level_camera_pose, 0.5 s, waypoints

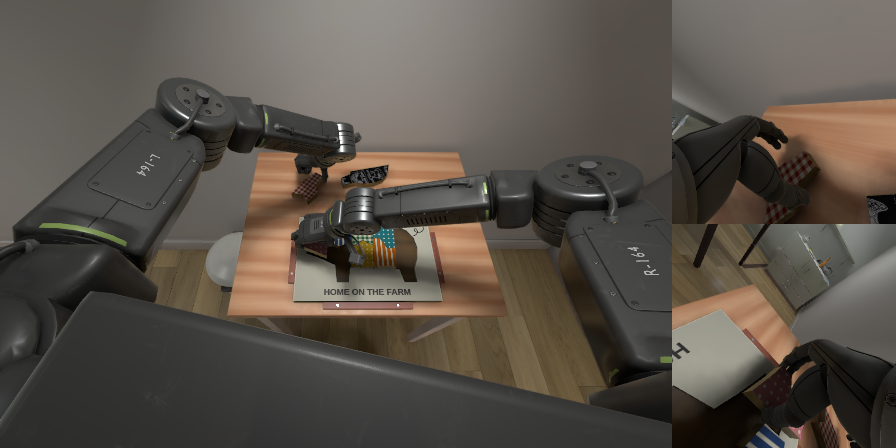R -49 577 278, 0 98 18, -100 0 2, 50, tips 13 7 104, 20 70 105, 6 70 105, -8 35 47, -18 35 43. L -63 588 505, 0 100 0, 80 0 -60, 62, tips 13 -2 105, 20 -76 105, 5 -77 106, -8 -33 55, -18 -33 50. Base. Head 12 60. Camera 631, 0 87 50, 100 0 0
R488644319500598518400500502050t500500500i500500500m500500500r500500500l500500500 L484647376500600500580500440062t500500500i500500500m500500500r500500500l500500500 B500500500 E500500

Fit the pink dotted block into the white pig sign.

R488645320500598518400500503036t501516498i499492499m500492498r500499501l501499501 L484647376500600500580500440056t500495500i500505500m500505500l499499499
